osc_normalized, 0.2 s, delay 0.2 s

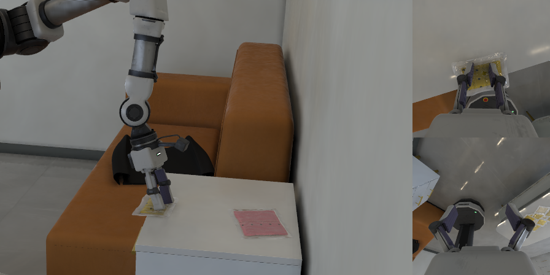R 680 -248 193, 0 0 -100, 0 -100 0, 96. L 503 373 20, 33 16 -93, 42 -91 0, 32. Camera 1651 -519 643, -71 63 -30, 65 76 6

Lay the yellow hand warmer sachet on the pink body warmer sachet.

[-0.002, 0.001, 0.002, 0.000, 0.000, 0.000, -1.00, -0.097, -0.079, 0.075, 0.286, -0.034, -0.382, -0.27]
